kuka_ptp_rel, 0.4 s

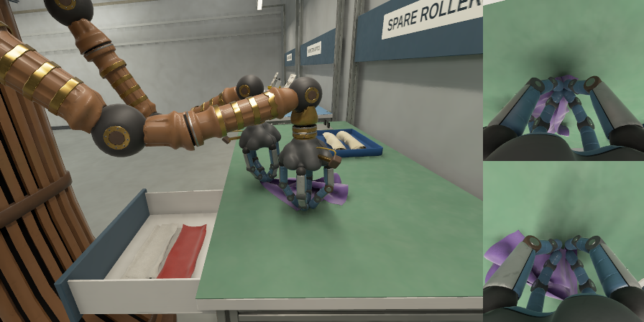R joints -23 38 6 63 -6 -100 -144, 770 -7 838, 2 -4 -100, -95 32 -3, 16, tips 0 -18 178, 18 0 177, 0 18 178, -18 0 178. L joints 26 21 -45 99 13 -106 -31, 671 145 851, 14 -2 -99, -59 80 -10, 6, tips 0 14 177, 12 -1 177, 0 -12 177, -10 1 176. Torso joints 435. Base. Camera 660 -610 1186, -9 93 -34, 100 7 -7

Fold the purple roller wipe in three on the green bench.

R: PTP_REL {A1 -0.06, A2 -0.05, A3 -0.02, A4 0.07, A5 0.01, A6 -0.02, A7 0.07}
R: GRIP(10.1)
R: SET_thumb({thumb_x 0.0, thumb_y 1.7, thumb_z -0.1})
R: SET_index({index_x -2.1, index_y 0.0, index_z -0.3})
R: SET_middle({middle_x -0.2, middle_y -2.9, middle_z -0.7})
R: SET_ring({ring_x 2.6, ring_y 0.2, ring_z -0.8})
L: GRIP(0.0)
